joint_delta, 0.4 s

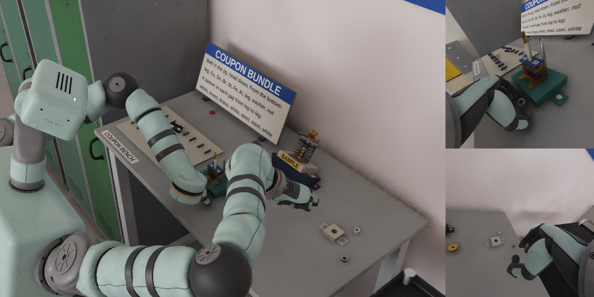R joints 147 92 -119 120 -131 84 -89, 570 -308 155, 29 25 -93, 65 -76 0, 11, tips 15 23 90, 14 56 91, 5 37 62. L joints 130 16 -108 92 -129 113 -30, 525 -20 -9, 42 -7 -91, -17 -99 0, 12, tips 15 -22 90, 14 -57 91, 5 -36 62. Torso joints 121. Base. Camera -45 -854 937, 48 63 -61, 80 -60 0

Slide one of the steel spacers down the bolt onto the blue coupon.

R500499500499501500499499t500500501i500500500m500500500 L498499498498500499499492t499495501i500507501m500500500 B500500500
